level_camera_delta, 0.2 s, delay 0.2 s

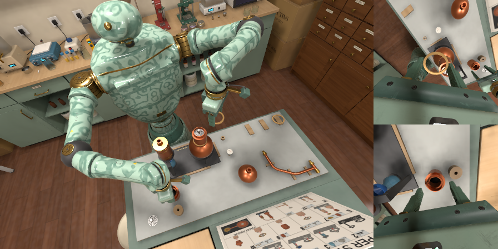R -160 693 151, 0 100 -1, 27 -1 -96, 66. L 42 509 369, 1 100 -1, -47 0 -88, 59. Base. Camera 804, -11 83 55, 99 13 0

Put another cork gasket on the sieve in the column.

R500499500500500500500 L438525471500500500498
